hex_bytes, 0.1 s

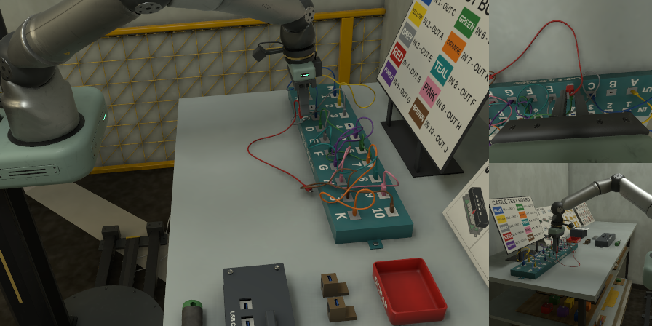R 106 565 1069, 9 100 1, -8 0 100, 14. Camera 656, -3 55 83, 100 5 0

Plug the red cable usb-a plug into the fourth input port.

78D7FC75A81A7F27FFF5A
